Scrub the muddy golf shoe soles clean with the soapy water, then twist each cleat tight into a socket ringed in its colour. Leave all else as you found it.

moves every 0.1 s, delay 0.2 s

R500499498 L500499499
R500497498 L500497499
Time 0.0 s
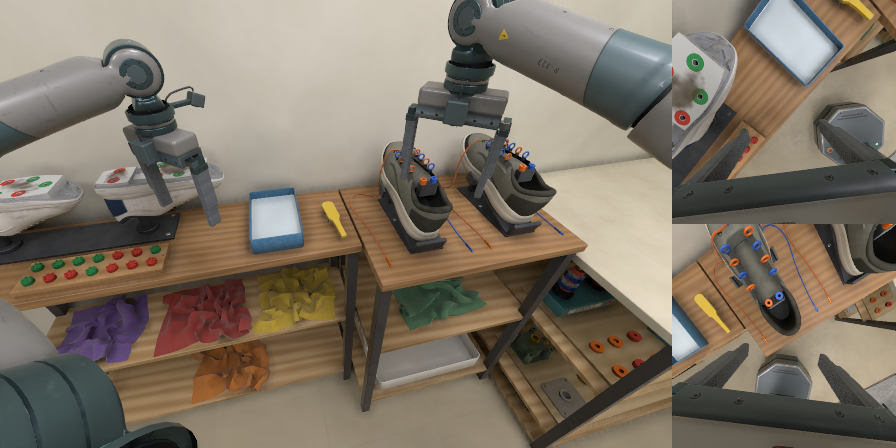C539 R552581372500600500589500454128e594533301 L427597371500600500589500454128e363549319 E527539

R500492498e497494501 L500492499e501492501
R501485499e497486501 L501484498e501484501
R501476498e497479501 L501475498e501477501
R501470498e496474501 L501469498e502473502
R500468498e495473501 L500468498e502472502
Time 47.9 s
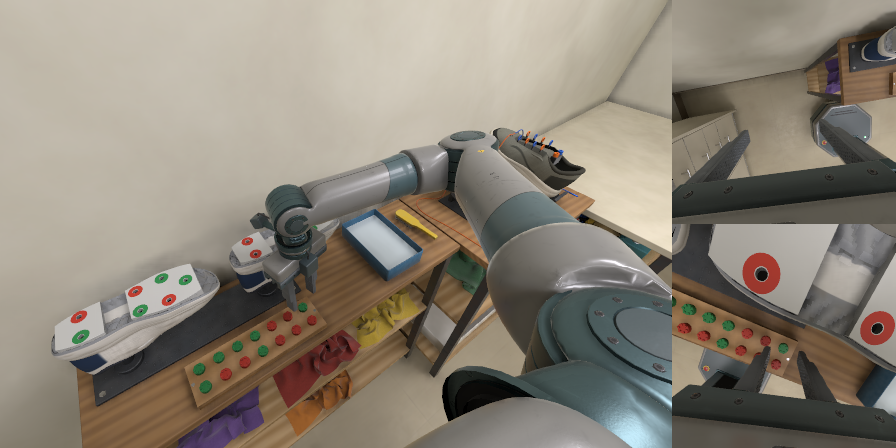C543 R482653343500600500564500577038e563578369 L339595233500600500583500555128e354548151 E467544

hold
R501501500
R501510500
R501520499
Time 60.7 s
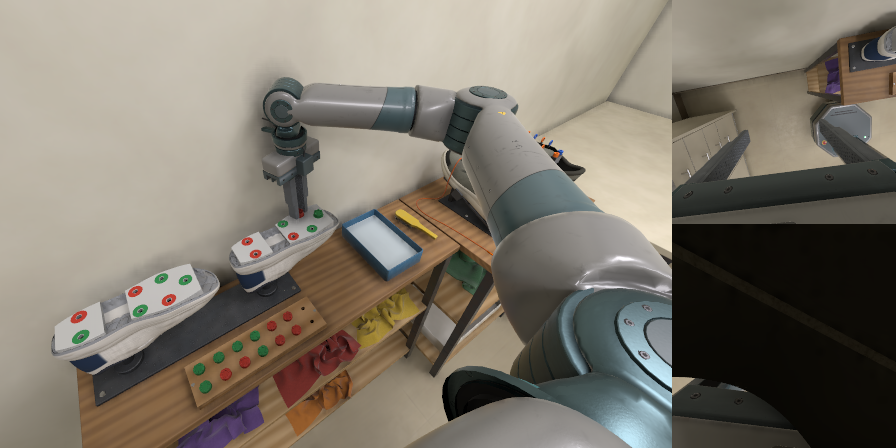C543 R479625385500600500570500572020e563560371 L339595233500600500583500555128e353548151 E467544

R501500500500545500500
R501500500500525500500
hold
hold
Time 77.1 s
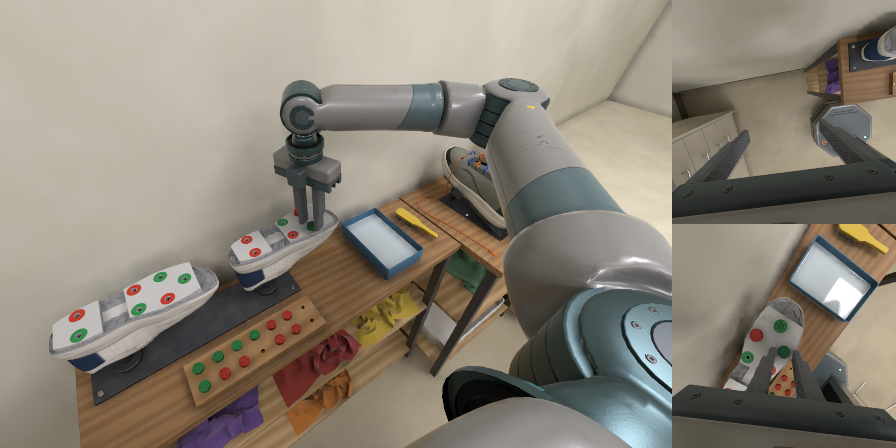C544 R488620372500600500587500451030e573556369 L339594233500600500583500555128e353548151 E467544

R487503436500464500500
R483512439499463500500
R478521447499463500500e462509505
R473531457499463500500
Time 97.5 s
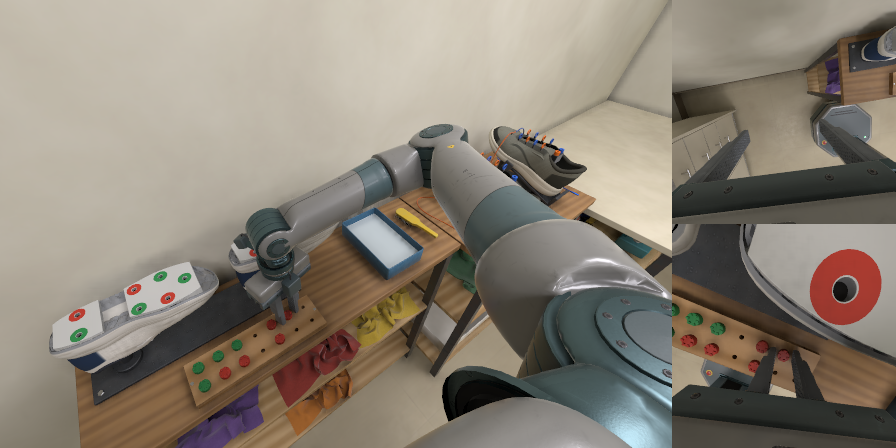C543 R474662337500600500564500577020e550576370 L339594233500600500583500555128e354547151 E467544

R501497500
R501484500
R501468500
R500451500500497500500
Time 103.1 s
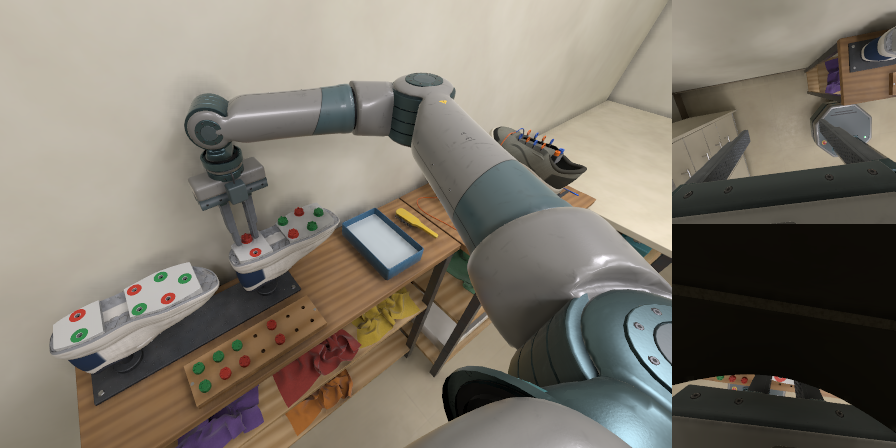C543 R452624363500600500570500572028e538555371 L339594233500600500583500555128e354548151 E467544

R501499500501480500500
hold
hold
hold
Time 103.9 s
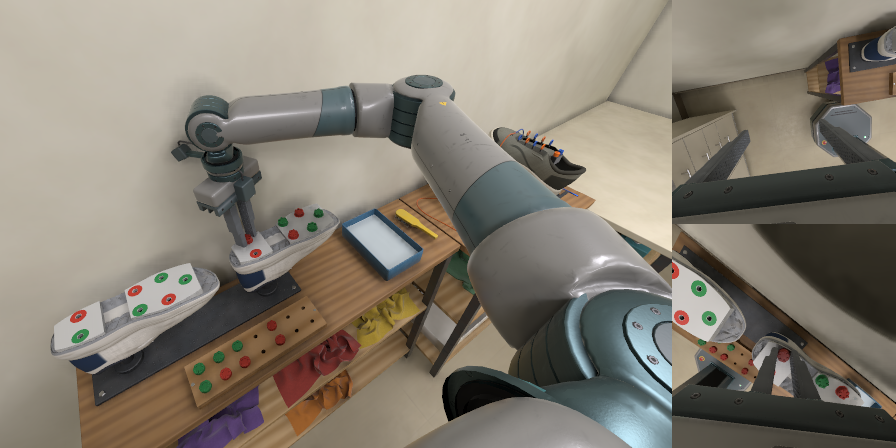C543 R452624363500600500542500591020e537555371 L339595233500600500583500555128e354548151 E467544

hold
R502500500500513500500
R502500500500535500500e498499500 Le500498502
R502500500500554500500
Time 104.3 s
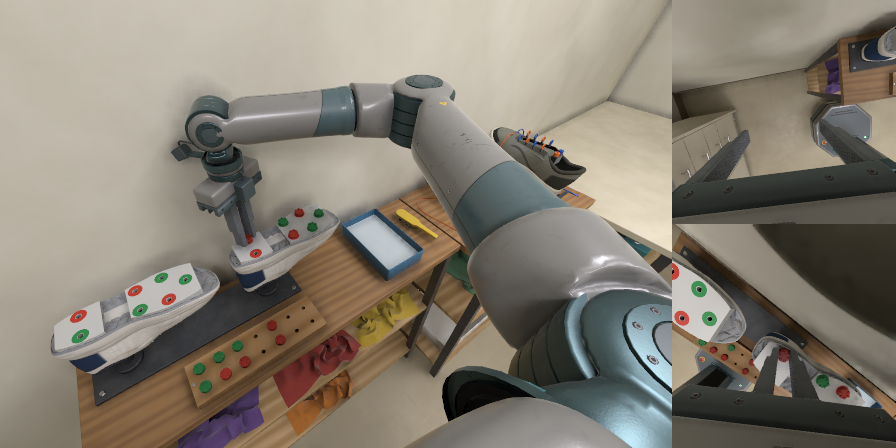C543 R452624363500600500543500590020e537555371 L339595233500600500583500555128e354548151 E467544

R502500500500563500500
R502500500500566500500e500500500
R502500500500567501500 Le498501503
R501500499500554501500
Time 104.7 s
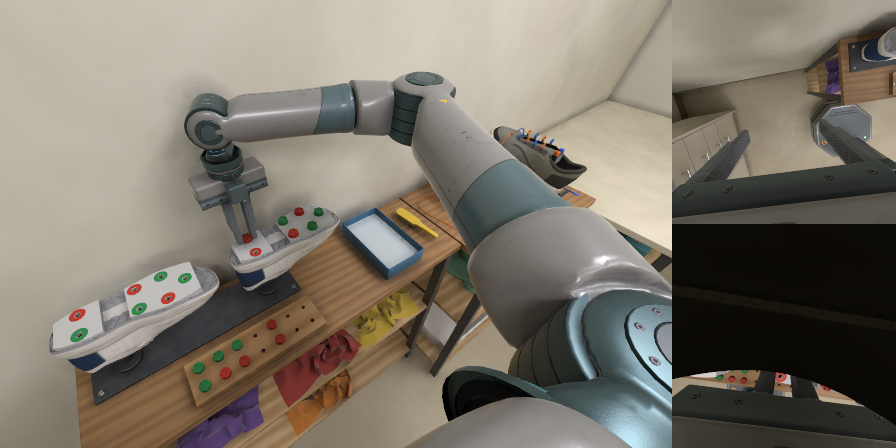C543 R452624363500600500591500542020e537554371 L339594233500600500583500555128e354547151 E467544

R501500499500533500500
hold
R501499500
hold
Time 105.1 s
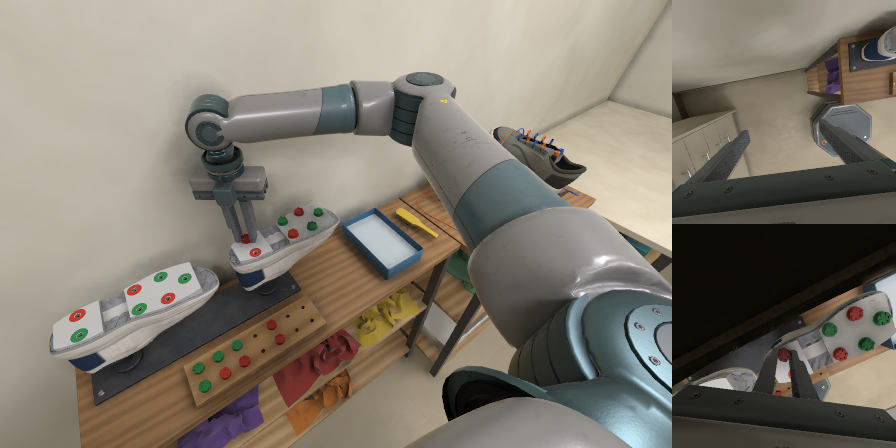C543 R452624363500600500600500496021e537554371 L339594233500600500583500555128e354548151 E467544

hold
R501499500500501501510
hold
hold
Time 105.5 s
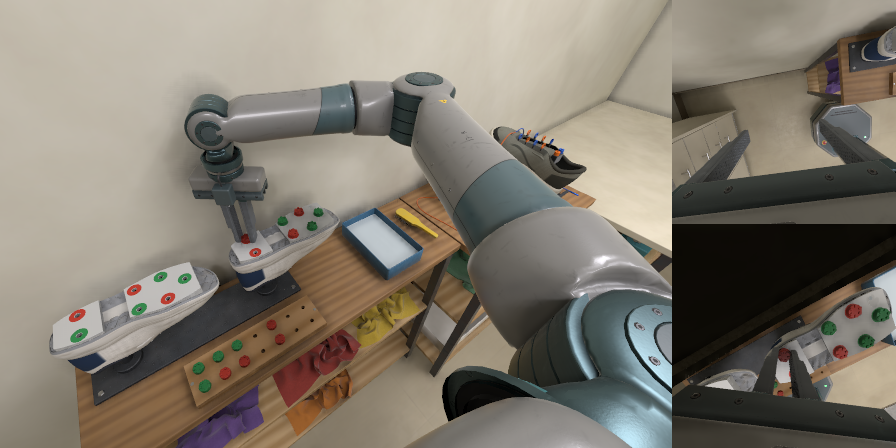C543 R452624363500600500600500495031e537554371 L339594233500600500583500555128e354548151 E467544

R502499500500500500500
R502497498500498500500
R505485493500493500500
R510476483500487500500
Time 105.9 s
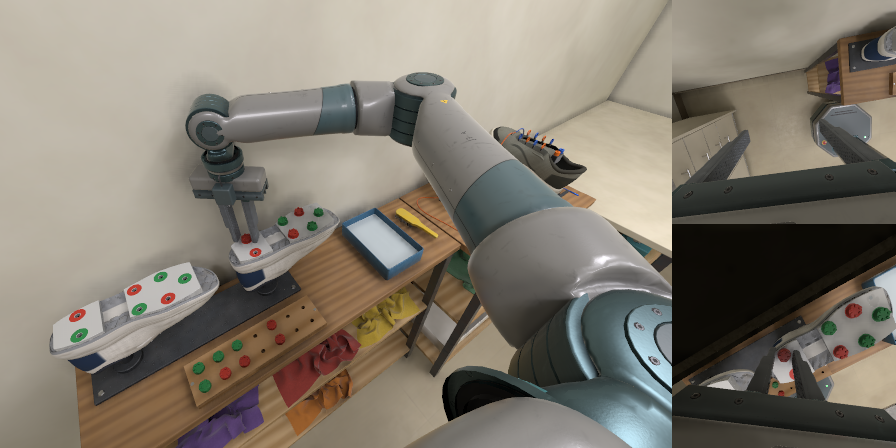C543 R453624363500600500600500495030e538554371 L339594233500600500583500555128e354548151 E467544

R521478464500479500500e513487501
R532491445500473500500e516493501
R538504434500470500500e515501501
R537517433500468500500e510510501
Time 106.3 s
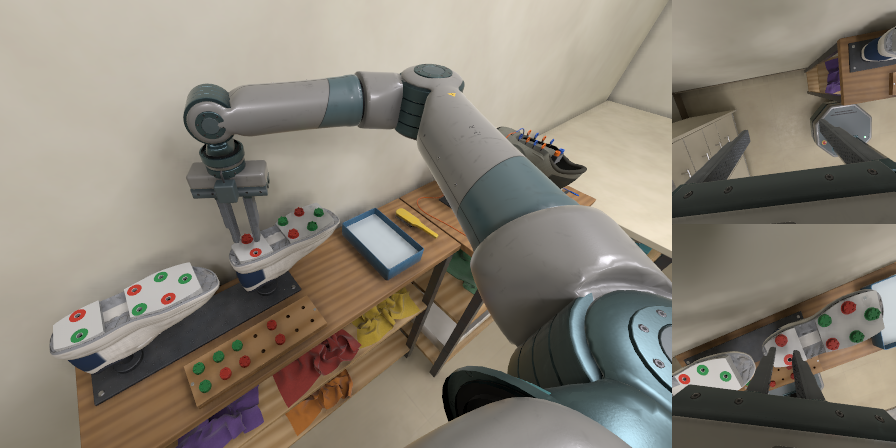C543 R458618353500600500599500516030e541551371 L339594233500600500583500555128e354548151 E467544

R530536443499467499500e502522501
R522555453499467499500e496535500
R516569463499468499500e493543499
R512573469499470500500
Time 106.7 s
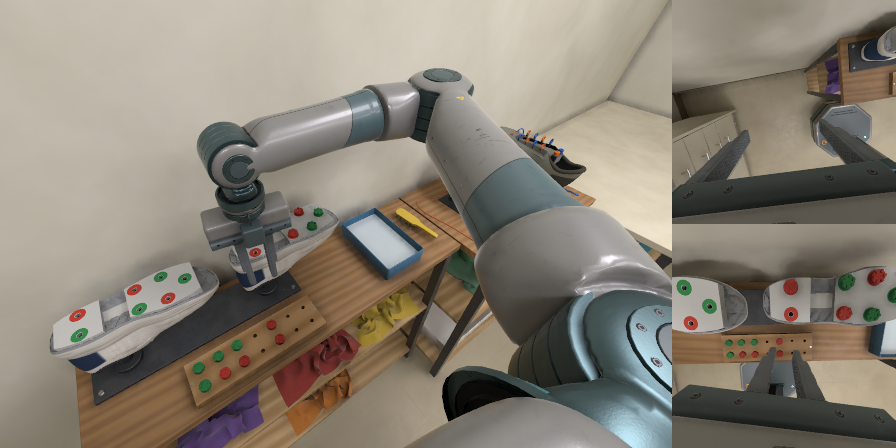C543 R468627333500600501586500551030e543556372 L339594233500600500583500555128e353548152 E467544

R510568476499476500500
R508561483499483500500
R505550490500491500500
R503540496
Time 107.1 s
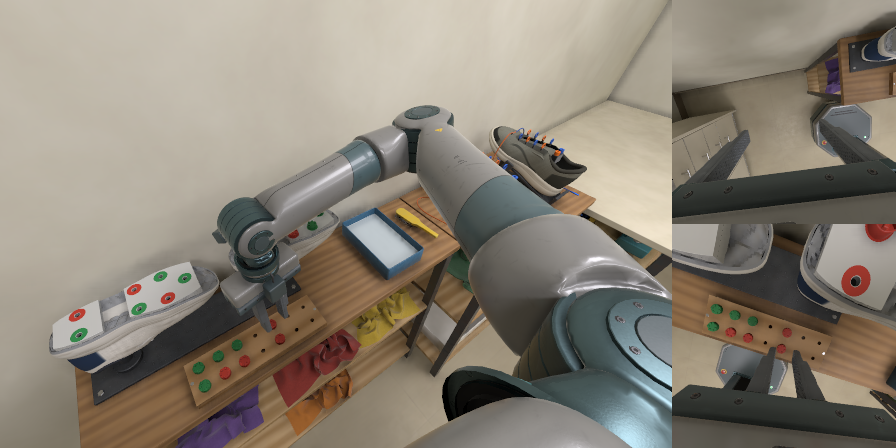C543 R471651324500600500567500575030e541571370 L339594233500600500583500555128e354548152 E467544

R501524499
hold
hold
R501500499
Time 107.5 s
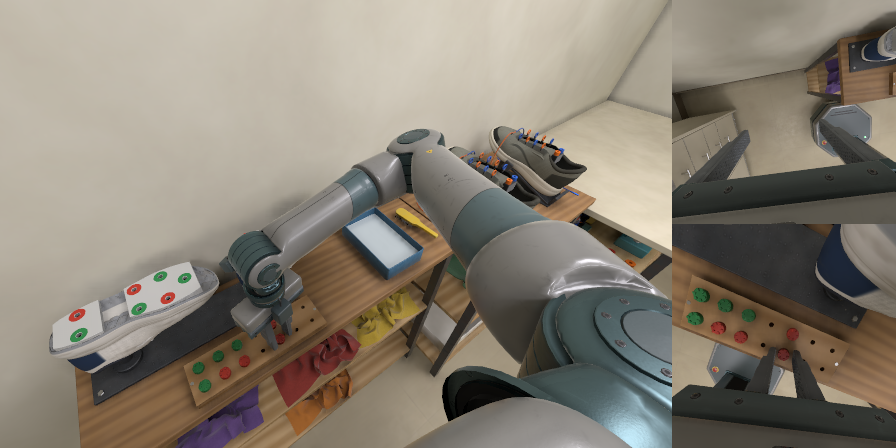C543 R472661323500600500564500577030e541578369 L339594233500600500583500555128e354548152 E467544

hold
hold
hold
R501499500500500500469
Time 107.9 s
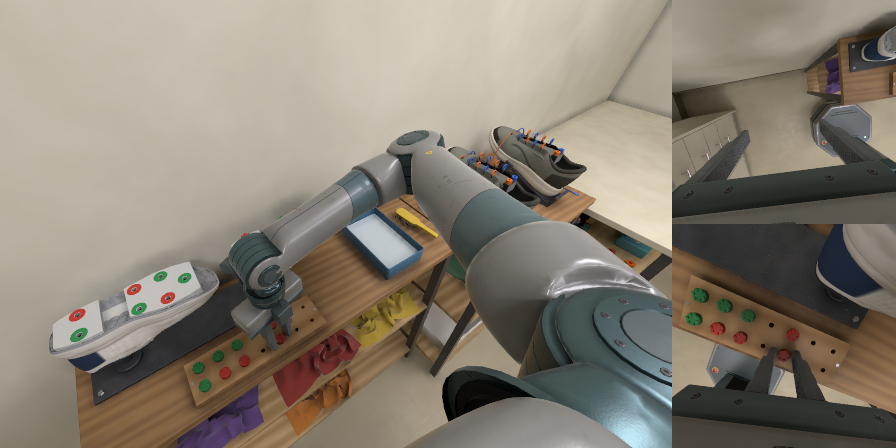C543 R471662323500600500564500577030e541578369 L339594233500600500583500555128e353548152 E467544

hold
hold
hold
R501496500
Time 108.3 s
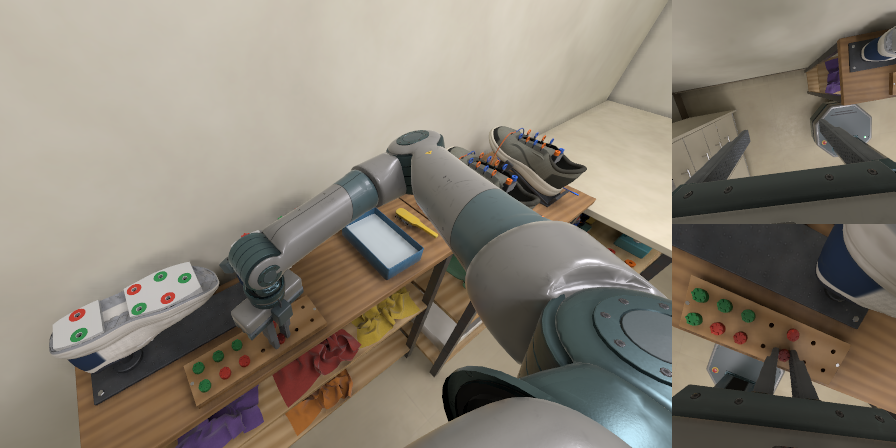C543 R471662323500600500564500577020e541578369 L339594233500600500583500555128e353548152 E467544

R501484500
R501469501500499500500
R500455504500494500500e501467506
R499447508500488500500
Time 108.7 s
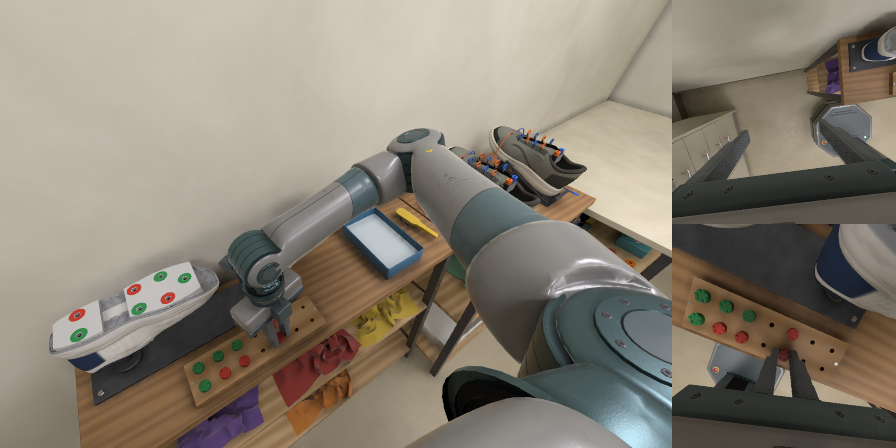C543 R471657323500600500564500577020e541576370 L339594233500600500583500555128e353548152 E467544

R497441515500479500500
R496437520500473500500
R495435524500468500500
R494436526500467500500
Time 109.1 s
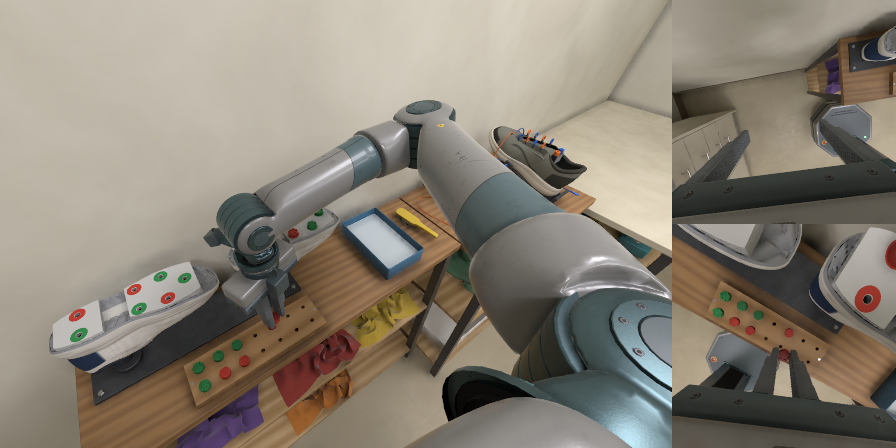C543 R470638328500600500547500588020e543562372 L339594233500600500583500555128e354548152 E467544

R490444531500466500500
R485456538500466500500
R479472548500466500500e496486499
R476487552500468500500e491494499
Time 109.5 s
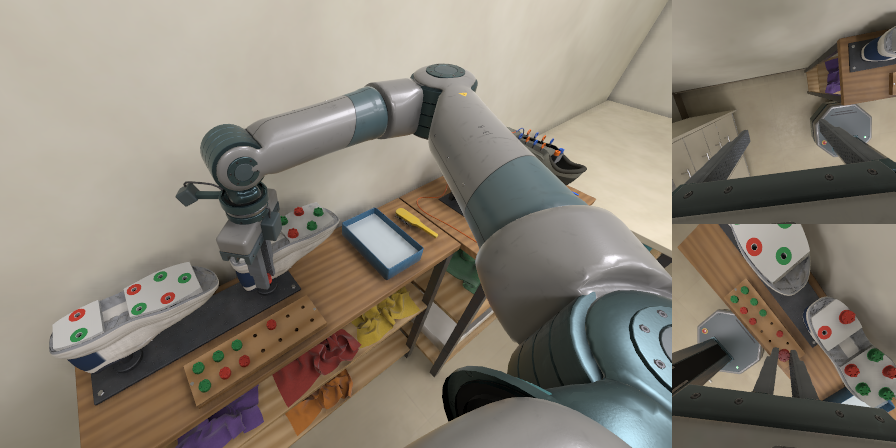C543 R467619338500600500509500600020e545550372 L339594233500600500583500555128e353548152 E467544

R480504542501476500500
R488515527501486500500
R495515512
R499508505501498501500
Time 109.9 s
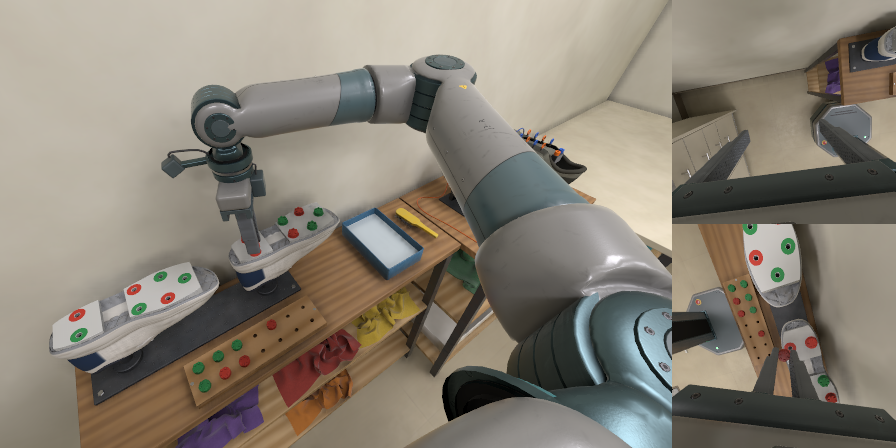C543 R460617352501600499481501598020e543548371 L339594233500600500583500555128e354548151 E467544

R501502500501499501500
hold
hold
hold
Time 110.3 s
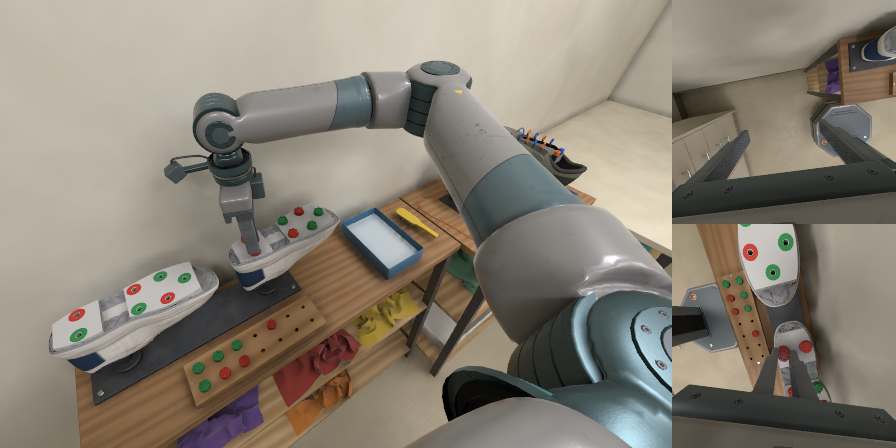C543 R459620354500600500477500597020e542550371 L339594233500600500583500555128e354548152 E467544

hold
R502502500 Le500493500
R502505499
R502507499
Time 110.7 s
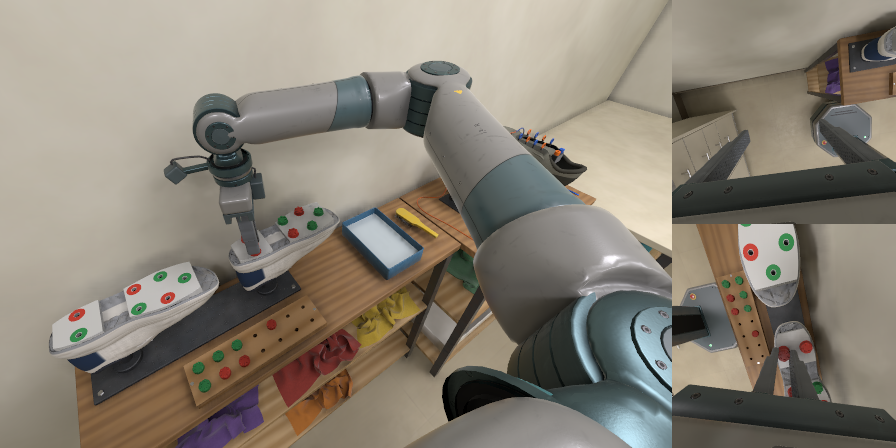C543 R459621354500600500477500597020e542551371 L339594233500600500583500555128e354548151 E467544

R502507499
R501504500
R501503500500504500500
R501502500500522500500
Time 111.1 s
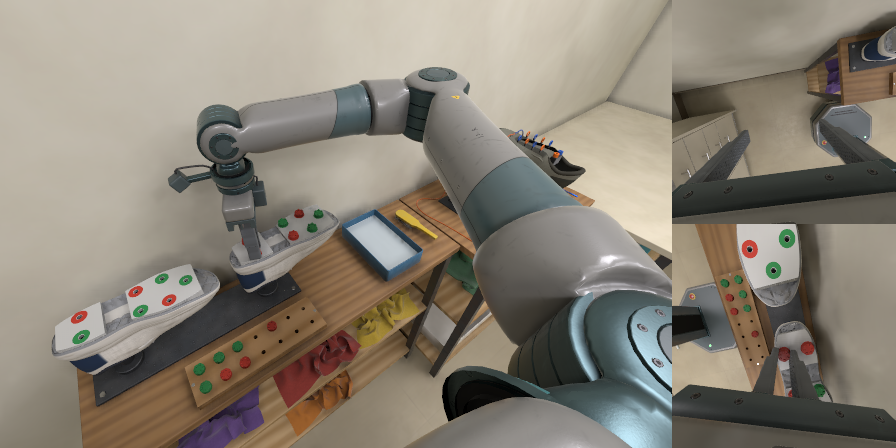C543 R459624353500600500477500597020e542553371 L339595233500600500583500555128e354548151 E467544

R501501500500543500500
R501501500500559500500e499499500
R501501500500565500500
R501501500500567500500
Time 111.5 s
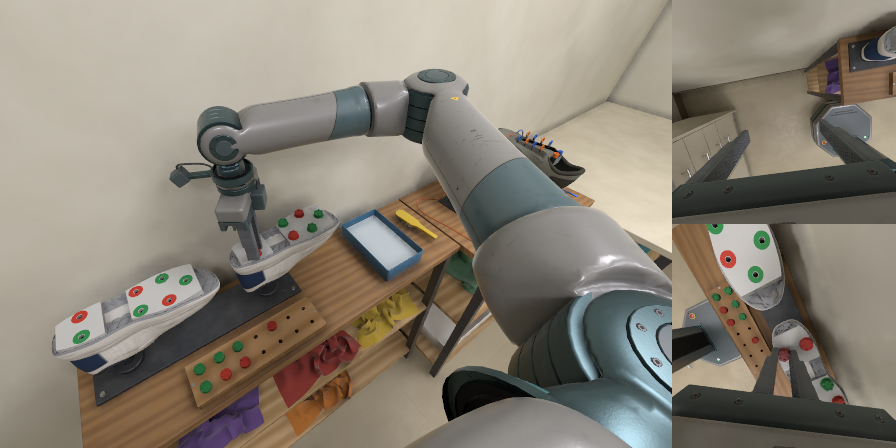C543 R459625354500600500516500599020e542553372 L339595233500600500583500555128e354548151 E467544

R501501500500568500500
R501501500500568500500
R501501500500568500500e499499500
R501501500500568500500
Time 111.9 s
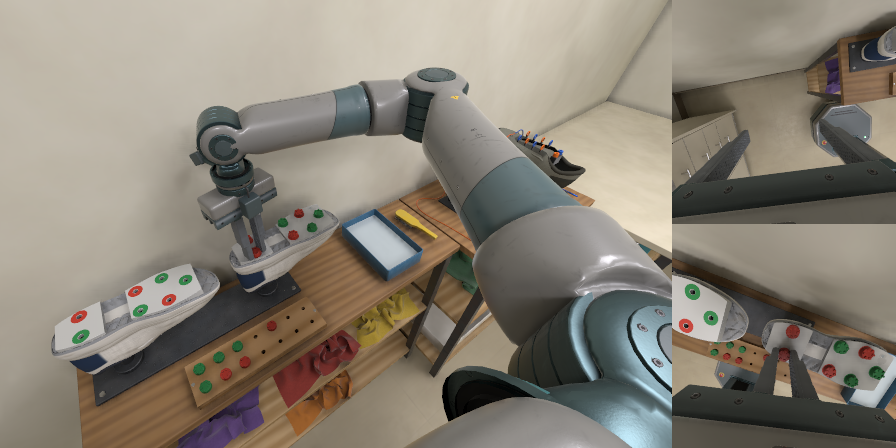C543 R459625353500600500575500566020e542553372 L339595233500600500583500555128e354548151 E467544

R501501500500569500500
R501500500500568500500
R501500500500565500500e499500500
R501500500500546500500
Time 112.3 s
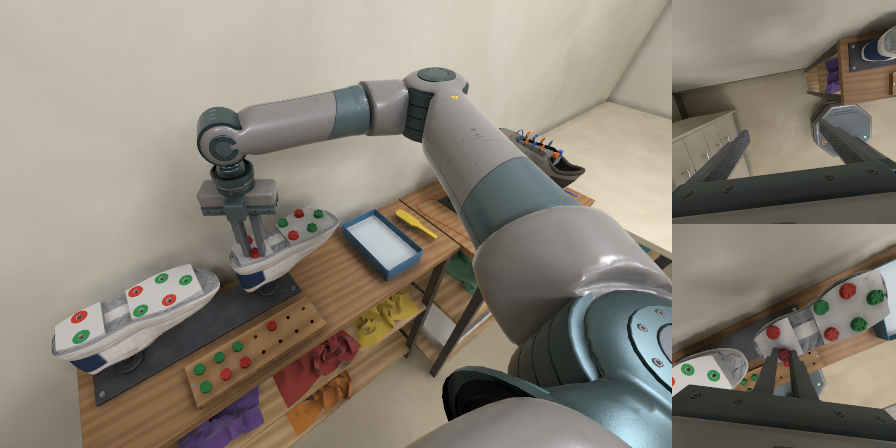C543 R459625354500600500599500483020e542553372 L339595233500600500583500555128e354548151 E467544

R501500500500525500500
hold
hold
hold
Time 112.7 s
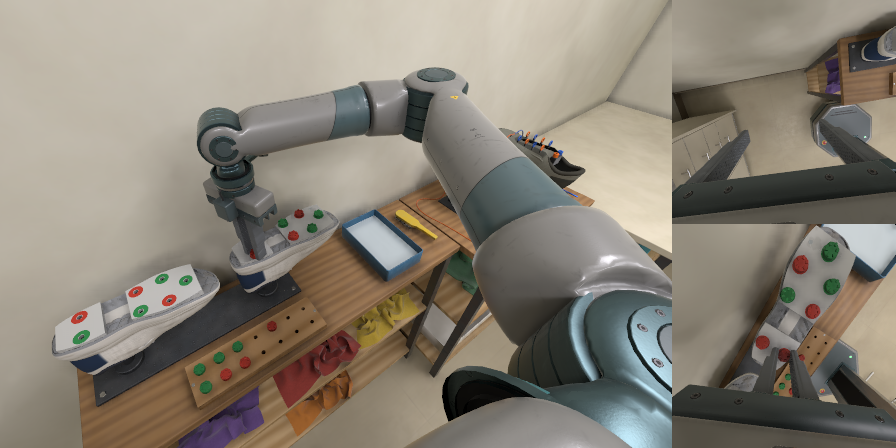C543 R459625354500600500584499446021e542553372 L339596233500600500583500555128e354548151 E467544

hold
R501500500500501501510
hold
hold
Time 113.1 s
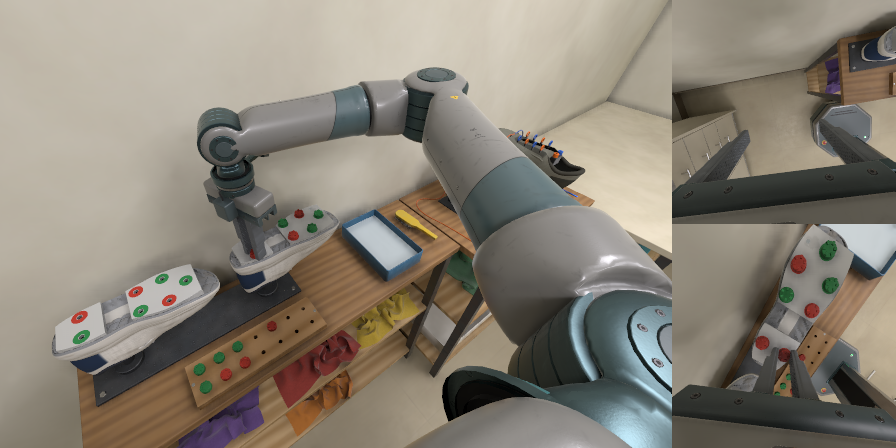C543 R459625354500600500584500446031e542553372 L339596233500600500583500555128e354548151 E467544

hold
R502492497500495500500
R503480492500486500500
R504475480501476500500
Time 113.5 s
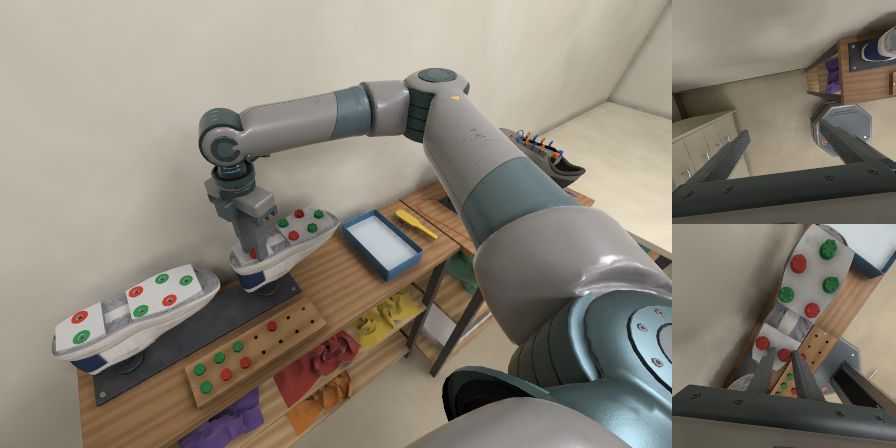C543 R459625353500600500584500446030e542553371 L339596233500600500583500555128e354548151 E467544

R506482462501467500500
R506496449500462500500
R504509445500460500500e480504498
R499521451499459499500e476510498
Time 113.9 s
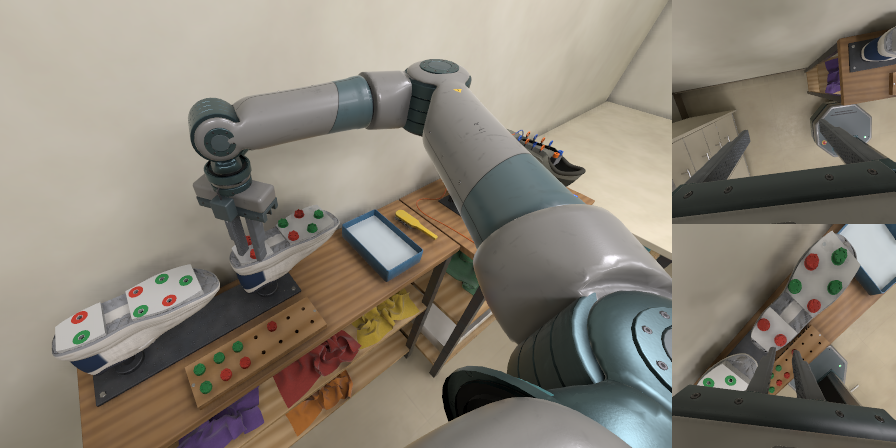C543 R460619343500600501597501477030e541550371 L339596233500600500583500555128e354548151 E467544

R493532461499459499500
R487542470499459499500
R483548476500459500500
R481552479500459501500
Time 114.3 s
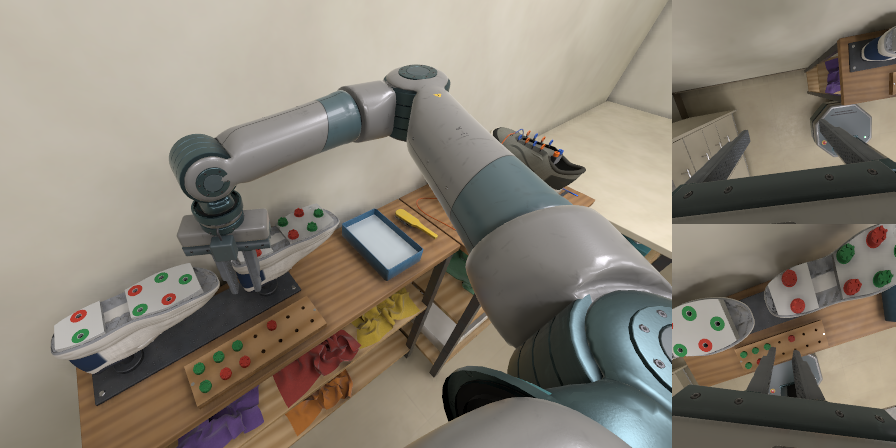C543 R458628329501600500597499525030e532554370 L339594233500600500583500555128e354548152 E467544

R481553480500459501500
R483552482500464501500
R487550486500473500500e478528491
R492546491500484500500
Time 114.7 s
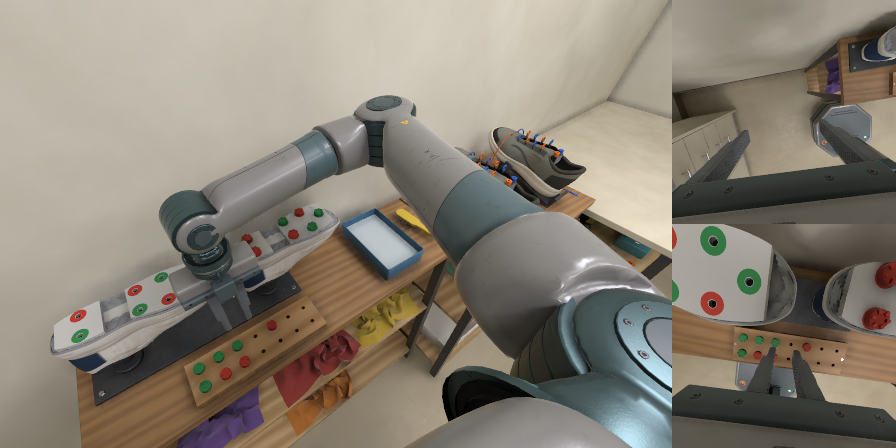C543 R452643323500600500578500563030e524563369 L339594233500600500583500555128e354548151 E467544

R497542496
R500532499500497501500
R501518500
hold
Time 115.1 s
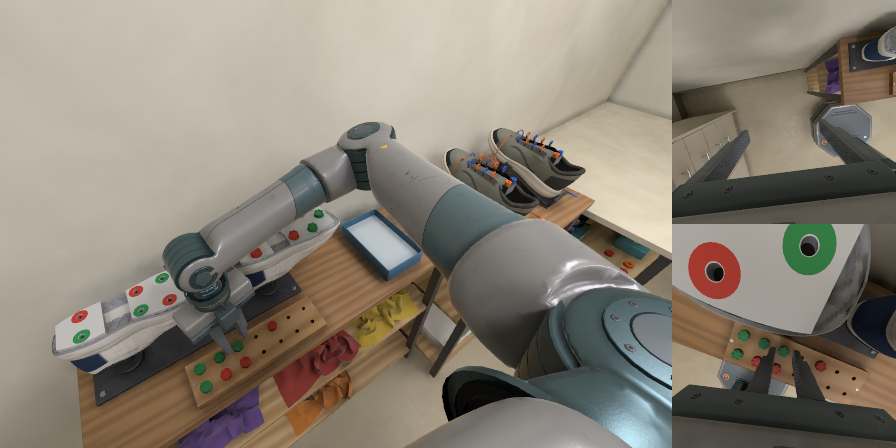C543 R449660320501600500565499576030e518573366 L339595233500600500583500555128e354548151 E467544

hold
hold
R501499499500501500469
hold
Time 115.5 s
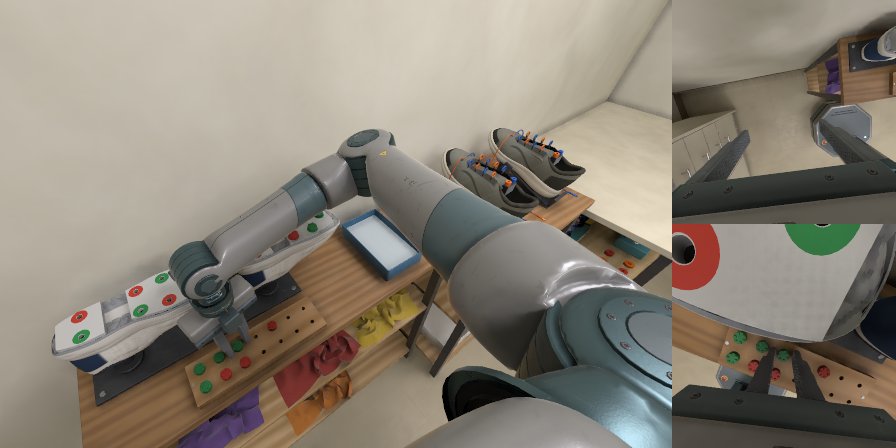C543 R449663320500600500564500577030e518576365 L339595233500600500583500555128e354548151 E467544

hold
R501499500
R501497500
R501484500
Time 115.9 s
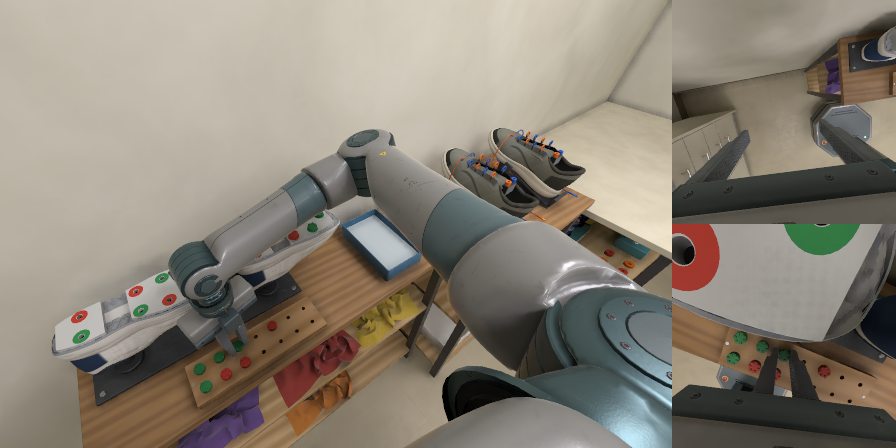C543 R449663320500600500565500576020e518576365 L339595233500600500583500555128e354548151 E467544

R501469500500499500500
R499454500500494500500
R498446499500488500500
R495438499500480500500e494457502
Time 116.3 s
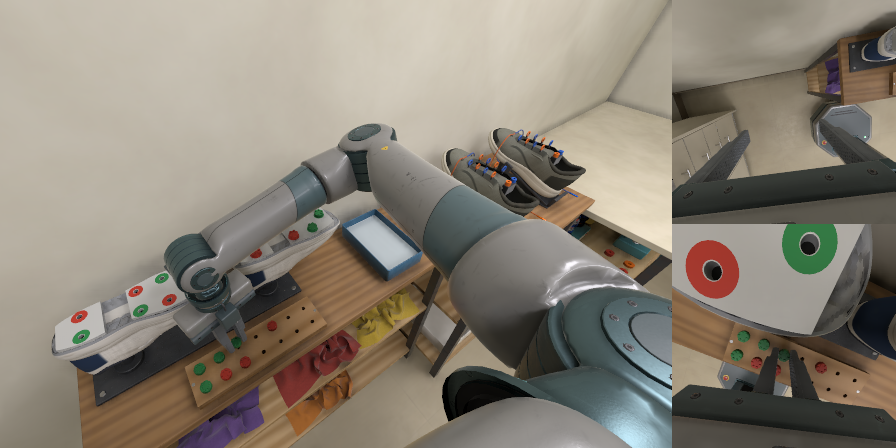C543 R449655320500600500563500578020e518571366 L339595233500600500583500555128e354548151 E467544

R493433498500473500500e493453501
R491430499500469500500e491451498
R488433502500467500500
R480444513500466500500
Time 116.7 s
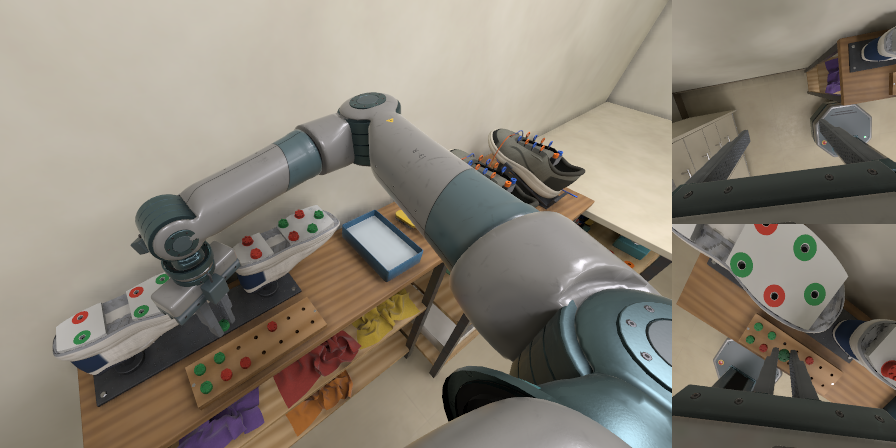C543 R446634320500600500539500592020e517556367 L339596233500600500583500555128e354548151 E467544

R470460526500465500500
R462476539500466500500
R459490544500468500500
R467504536501476500500
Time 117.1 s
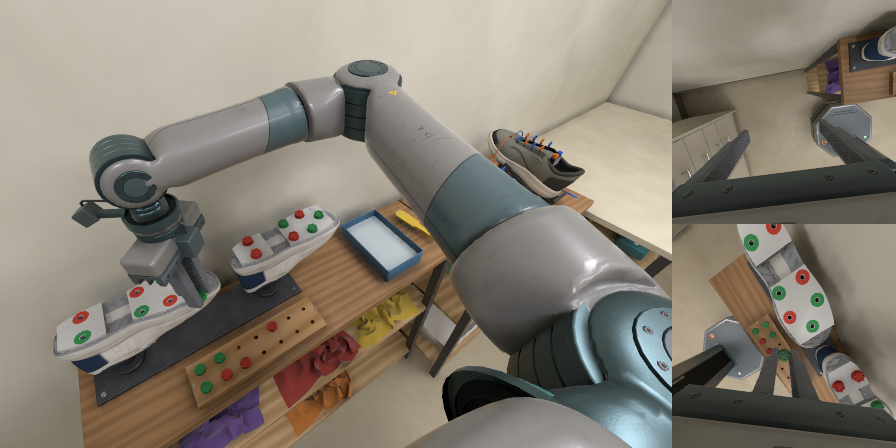C543 R437619327500600499500501600020e513548365 L339596233500600500583500555128e354548151 E467544

R479515524501485501500
R491515511
R498510505
hold
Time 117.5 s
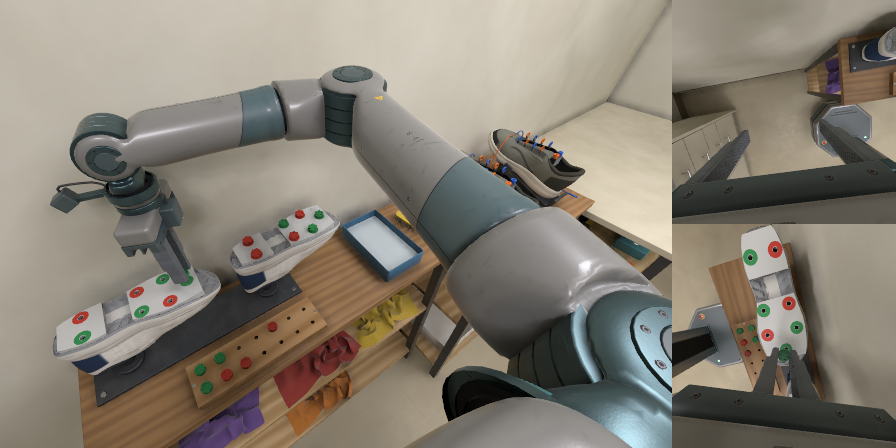C543 R428622336501600499478501598020e509551363 L339596233500600500583500555128e354548151 E467544

hold
hold
R501502499
R502504498
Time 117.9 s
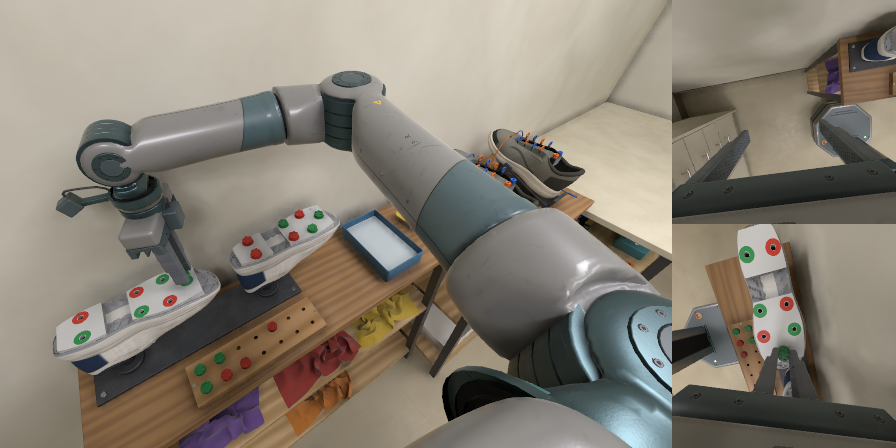C543 R428623337500600500478500597020e509552364 L339596233500600500583500555128e354548151 E467544

R502506498
R502506499
R501505499
R501503499500503500500
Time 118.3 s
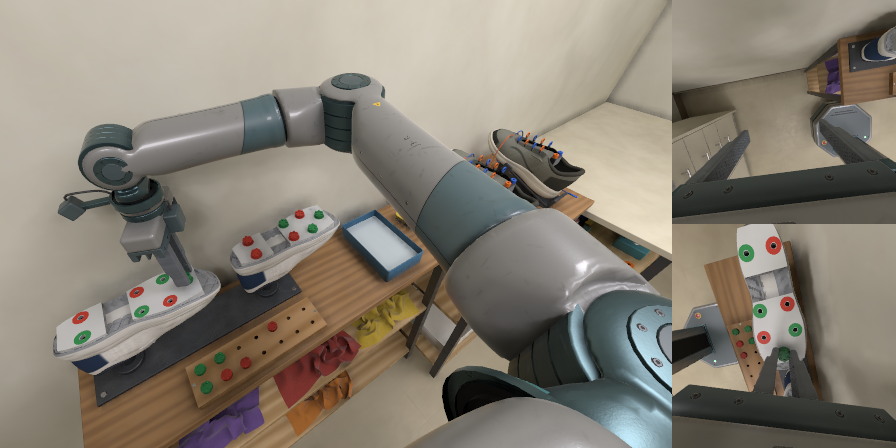C543 R428624337500600500478500597020e509553364 L339596233500600500583500555128e354548151 E467544

R501502500500522500500e498500499
R501501500500543500500
R501501500500559500500
R501501500500565500500e498498499
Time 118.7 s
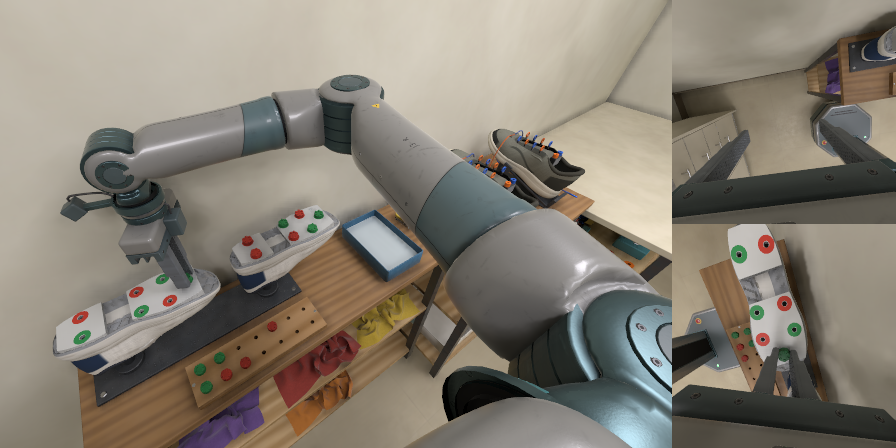C543 R427625337500600500498500600020e508552364 L339595233500600500583500555128e354548151 E467544

R501501500500567500500
R501501500500568500500
R501500500500568500500e498498499
R501500500500568500500
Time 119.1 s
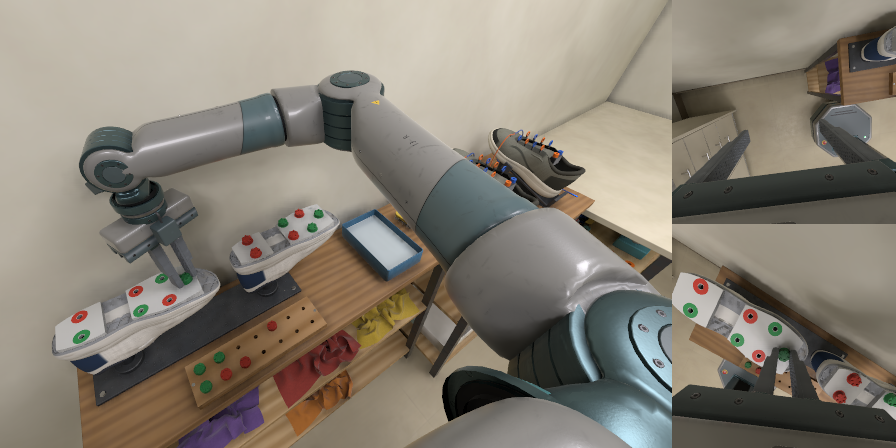C543 R427625337500600500568500573020e508552364 L339595233500600500583500555128e354548151 E467544

R501500500500568500500
R501500500500568500500e498498499
R501500500500568500500
R501500500500564500500
